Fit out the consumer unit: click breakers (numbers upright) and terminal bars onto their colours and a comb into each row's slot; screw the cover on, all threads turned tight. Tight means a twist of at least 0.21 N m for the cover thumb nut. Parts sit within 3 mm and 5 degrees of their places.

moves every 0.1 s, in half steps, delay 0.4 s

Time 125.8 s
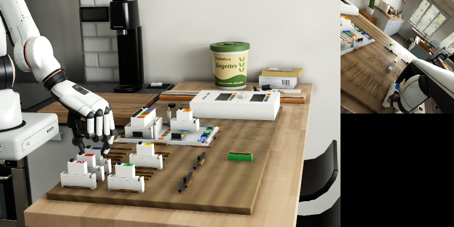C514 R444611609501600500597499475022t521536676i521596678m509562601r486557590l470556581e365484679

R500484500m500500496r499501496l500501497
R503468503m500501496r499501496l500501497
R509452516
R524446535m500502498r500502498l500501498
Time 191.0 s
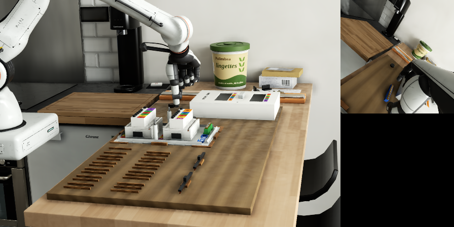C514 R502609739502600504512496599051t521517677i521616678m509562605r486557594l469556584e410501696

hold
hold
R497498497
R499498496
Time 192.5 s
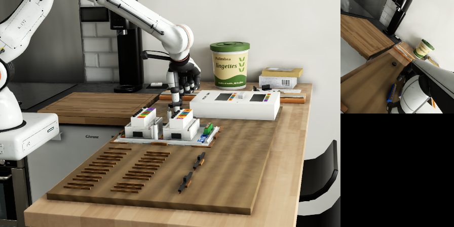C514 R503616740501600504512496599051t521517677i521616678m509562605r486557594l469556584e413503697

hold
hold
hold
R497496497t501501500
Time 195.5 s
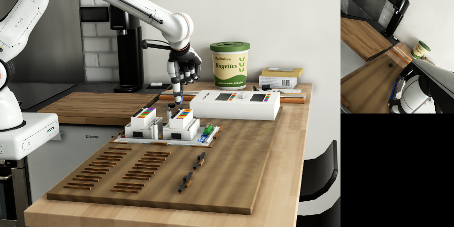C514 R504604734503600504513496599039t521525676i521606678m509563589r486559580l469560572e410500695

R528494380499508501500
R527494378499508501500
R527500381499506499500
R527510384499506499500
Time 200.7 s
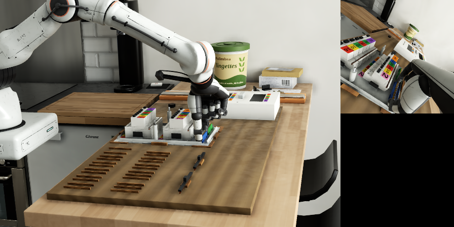C514 R520620669502600503527497596038t523526676i521606678m509564589r486561579l469560572e425521667

R497492500
R497492500
hold
hold
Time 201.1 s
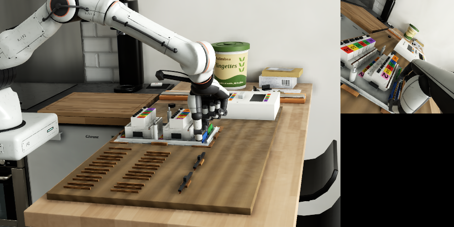C514 R520620669501600503527497596038t522525676i521606677m509564589r486561579l469560572e425521667

Rt501515498i502486498
Rt501500500i500499500
Rt500499500i500501500
Rt500498500i500502500
Rt500498500i500502500
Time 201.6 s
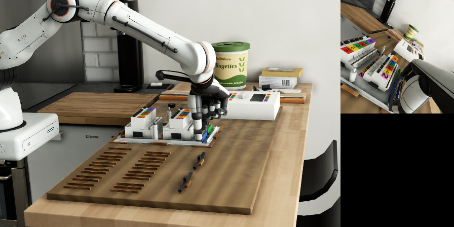C514 R520620669501600504527496596039t522525676i521606678m509564589r486561579l469560572e425520667

Rt500497500i500503500
Rt500495500i500504500
Ri500504500
Rt500494500i500505500
hold
Rt499493500i499506500r501500500l499500500
Rt499492500
Ri499507500
Rt499491500
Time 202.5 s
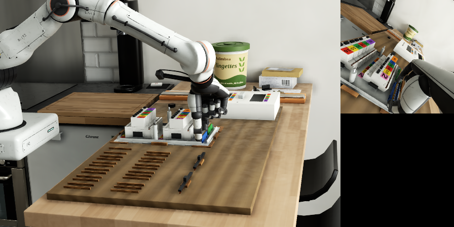C514 R520619669501600504527496596042t522523676i521608678m509564589r486561579l468560572e425520667

Ri499508500r499500500l501500500
Rt499490500i499509500
hold
Rt500489500i500510500
hold
Rt499488500i499511500
R497490500t499488501
R497476500t499487501i499511501
R499470499i499510501
R499472501t501504500i500504500m500500501r500500501l501500501
R497478500t500509500i500497500m500499505r500499502l501499502
Rt500509500i501493500m500499508r500495505l502496504
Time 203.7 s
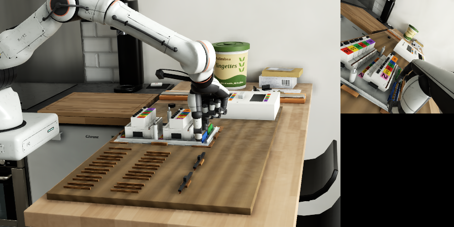C514 R520618669501600504527496596045t522521675i521610677m509564589r486561580l468560572e425520667

R499496499m500499508r500497508l500498504
Rt500503500i501496500m500500509r500499505l501498508
Rm500499508r500500504
Rt500500501i500501501l501499503
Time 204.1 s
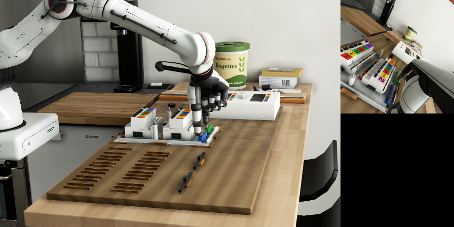C514 R520613669502600504527496596055t522515676i520619678m509564590r486561581l469559573e423518668

Rt499492502i499510502l500500501
Rt499479502i499523501r500500502l500500501
Rt500470499i501526499m500500501r500500503l501500502
Rt500473497i501525496r500500503l501500502
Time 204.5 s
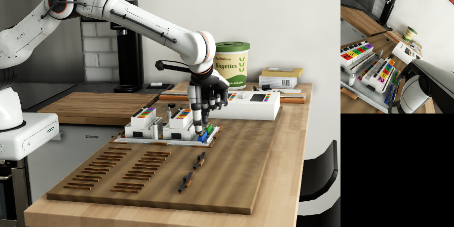C514 R520613669501600504526496596046t522520676i521612678m509562602r486558588l469556581e423518668

Ri501514497r500500503l501500502
Rt500493498r500500503
hold
hold
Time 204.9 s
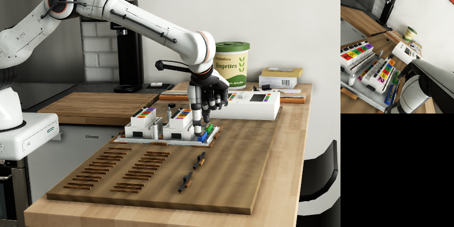C514 R520613669501600504526496596084t521495678i521638679m509562605r486557591l470556583e423518668

R496480484t501510502i500495502
R495468462t501516502i500490502
R492484423499500499500t500516501i500489501
R489512393497500500500t500511500i500489500
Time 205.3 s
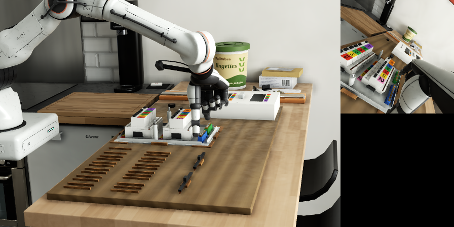C514 R520613669501600504527496596099t521484675i522648676m509562605r486557594l470556585e423518668

R490526379t500510500i500489500
R489528378499502501500t500513500i500488500
R490528379t500512500i500488500
R490524385496500501500t500510500i500489500
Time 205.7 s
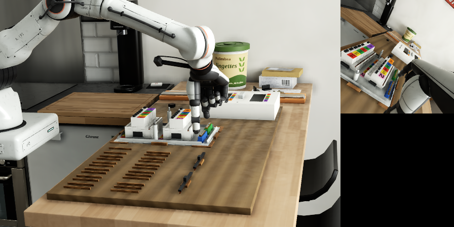C514 R519609660502600503526496596080t522499677i522638678m509562605r486557594l470556585e423519664

R490520406t500508498i500488497
R493514433t500509492i500488491
R496508466t500509486i501488484
R498502491t500507486i502489482
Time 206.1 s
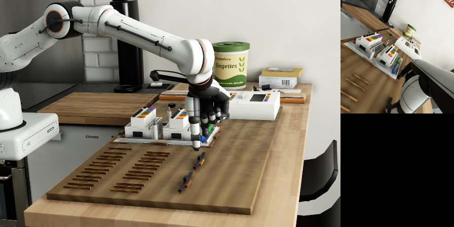C514 R517615630502600503527497596056t522515677i522622678m509562605r486557594l470556585e426537648

R499498501497500500500t500503493i502490488
Rt501506491i501490495
Rt502511493i501491499
Rt502511494
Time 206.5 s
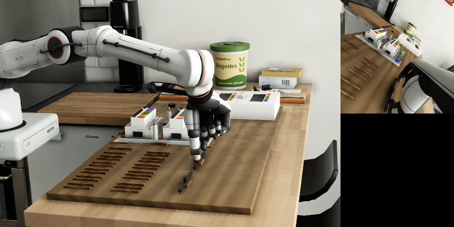C514 R516618618502600502527498596035t522527666i522605665m509562605r486557594l470556585e427547643

R497504503t501508498
R497518503t500501501
R499530501500498500500t499497499i500498499m500500499r500500499l500500499
R499532501t500498500i499500500m500500501r500501500l500499500
